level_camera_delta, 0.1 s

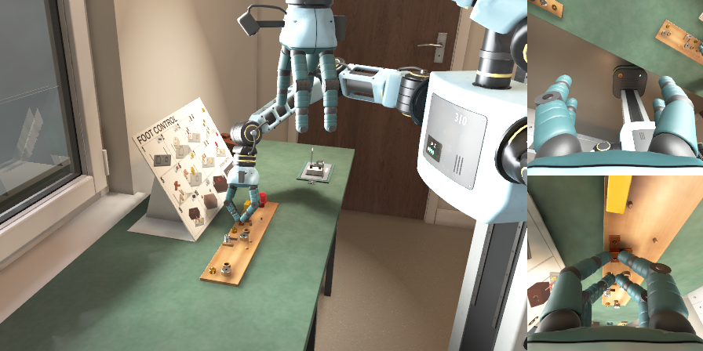R -48 585 1094, -4 94 -34, 99 0 -12, 8, tips 19 -12 131, 19 12 131, -19 7 131, -19 -7 131. L 59 165 628, 0 100 0, -16 0 99, 112, tips 19 66 131, 19 -66 131, -19 -66 131, -19 66 131. Base. Camera 617, 1 39 92, 100 -2 0

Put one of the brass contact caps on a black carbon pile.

R498501498500496500492t500503499i500495498m500499499r500501499 L500500500500500500500 B500500500
